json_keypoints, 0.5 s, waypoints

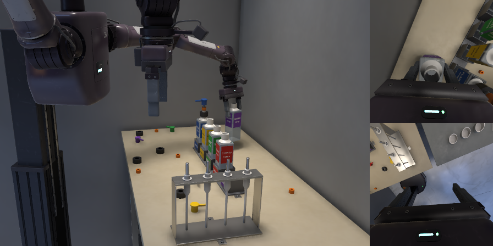R 376 -399 450, 0 0 -100, 0 -100 0, 110. L 590 525 175, 16 -20 -97, -78 -63 0, 59. Base. Camera 489 -1134 634, -7 95 -29, 100 8 1
{"right": {"points": [376.4, -399.2, 570.2, 376.2, -334.1, 450.2, 376.1, -464.1, 450.1]}, "left": {"points": [569.9, 548.8, 291.2, 558.7, 500.2, 175.1, 620.3, 549.6, 175.4]}, "base": [0.0, 0.0, 0.000]}

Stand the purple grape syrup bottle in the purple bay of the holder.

{"right": {"points": [375.7, -399.6, 570.2, 375.6, -334.4, 450.3, 375.6, -464.4, 450.1]}, "left": {"points": [588.5, 505.7, 401.2, 590.0, 457.9, 285.2, 635.3, 515.4, 285.2]}, "base": [-0.5, 0.5, 0.001]}
